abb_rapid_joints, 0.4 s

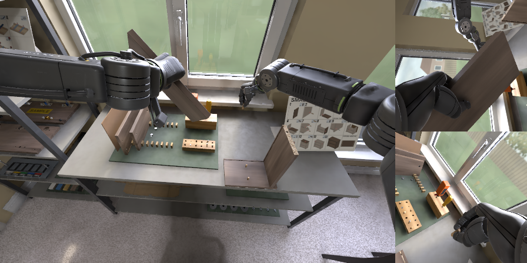R joints 94 29 -103 66 84 -45 22, 696 -137 1087, 0 -1 -100, 94 34 0, 2, tips 13 31 104, 20 46 106, 6 46 105, -8 34 54, -18 33 48. L joints 122 45 -109 131 39 -68 45, 533 120 1270, 66 33 -67, -64 71 -28, 9, tips 16 -28 103, 18 -50 106, 4 -49 105, -10 -53 101, -25 -52 93. Torso joints 839. Base. Head 4 47. Camera 138 16 1509, 68 4 -74, 7 -100 1
T_ROB_R: MoveAbsJ [93.5,29.1,-103.5,66.0,83.9,-45.3,22.4], vmax, fine, tool0;
T_ROB_R: g_MoveTo 2.2;
T_ROB_R: Set_thumb [12.9,31.1,104.3];
T_ROB_R: Set_index [20.2,46.3,105.6];
T_ROB_R: Set_middle [5.7,45.5,105.1];
T_ROB_R: Set_ring [-8.1,33.9,53.6];
T_ROB_R: Set_little [-17.9,33.2,48.4];
T_ROB_L: MoveAbsJ [121.8,45.2,-108.7,130.8,38.6,-67.8,45.0], vmax, fine, tool0;
T_ROB_L: g_MoveTo 8.7;
T_ROB_L: Set_thumb [15.6,-27.9,103.4];
T_ROB_L: Set_index [17.9,-49.6,105.8];
T_ROB_L: Set_middle [3.8,-48.6,105.5];
T_ROB_L: Set_ring [-9.7,-53.4,101.5];
T_ROB_L: Set_little [-25.3,-52.5,92.9];
Set_torso [839.4];
Set_base [0.0,0.0,0.0];
Set_head [4.0,47.0];

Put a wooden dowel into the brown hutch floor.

T_ROB_R: MoveAbsJ [93.6,29.2,-103.5,66.1,83.9,-45.3,22.5], vmax, fine, tool0;
T_ROB_R: g_MoveTo 0.0;
T_ROB_R: Set_thumb [12.9,32.6,104.2];
T_ROB_R: Set_index [19.7,44.7,105.0];
T_ROB_R: Set_middle [5.7,45.5,104.8];
T_ROB_R: Set_ring [-8.1,34.0,53.4];
T_ROB_R: Set_little [-18.0,33.6,48.3];
T_ROB_L: MoveAbsJ [121.9,45.2,-108.6,130.9,38.8,-67.9,45.0], vmax, fine, tool0;
T_ROB_L: g_MoveTo 0.0;
T_ROB_L: Set_thumb [20.8,-73.6,68.5];
T_ROB_L: Set_index [15.6,-18.6,87.3];
T_ROB_L: Set_middle [4.3,-32.0,95.7];
T_ROB_L: Set_ring [-9.9,-53.6,101.6];
T_ROB_L: Set_little [-25.2,-52.8,92.9];
Set_base [-20.8,-85.2,-0.1];
Set_head [4.0,46.9];
